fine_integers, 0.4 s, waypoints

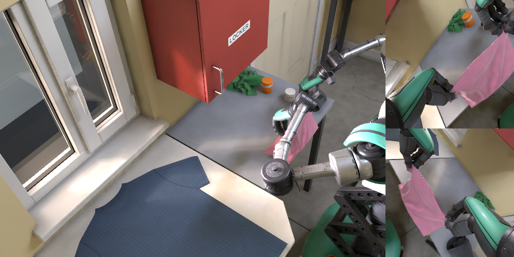R 423 -126 913, -16 0 -99, 87 46 -14, 0, tips 15 43 123, 21 55 125, 4 54 124, -12 50 122, -28 52 109. L 417 80 912, -14 14 -98, -97 18 17, 0, tips 14 -40 125, 22 -51 126, 3 -49 126, -12 -47 121, -28 -48 109. Base. Camera -88 1105 2169, 48 -48 -73, -77 -63 -9
42285,-12558,91324,-15523,-25684,1283,0,1529,4278,12266,2087,5521,12500,393,5418,12425,-1232,4983,12175,-2752,5188,10938,41736,8030,91240,19670,-24000,-3085,0,1418,-3997,12534,2215,-5126,12597,339,-4878,12611,-1224,-4712,12128,-2776,-4849,10875,0,0,0

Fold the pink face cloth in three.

46517,-12586,88862,-15660,-25901,1115,0,1633,4727,12154,2023,5125,12393,400,5382,12422,-1233,4978,12177,-2746,5185,10939,46050,7990,88847,19952,-24136,-2713,54,1623,-5403,12082,2054,-4383,12321,375,-4525,12401,-1222,-4696,12120,-2779,-4909,10914,-21,0,1
